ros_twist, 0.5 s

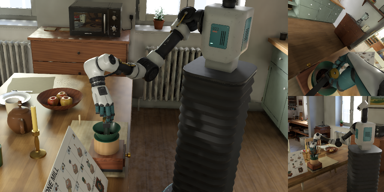R 563 -282 241, 1 0 -100, 52 85 0, 29, tips 15 24 124, 24 69 125, 6 69 126, -10 40 66, -22 40 59. Base. Camera 1534 464 902, -79 -46 -41, -52 85 4

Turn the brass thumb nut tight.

twist: {linear: {x: -0.001, y: 0.000, z: -0.001}, angular: {x: 0.01, y: 0.01, z: -1.81}}
gripper: {position: 0.011}
thumb: {thumb_x: 0.002, thumb_y: 0.022, thumb_z: -0.005}
index: {index_x: -0.002, index_y: -0.011, index_z: -0.002}
middle: {middle_x: 0.000, middle_y: -0.011, middle_z: -0.004}
ring: {ring_x: 0.000, ring_y: 0.000, ring_z: -0.007}
little: {little_x: 0.001, little_y: -0.002, little_z: -0.004}
cmd_vel: {linear: {x: 0.000, y: 0.000}, angular: {z: 0.000}}
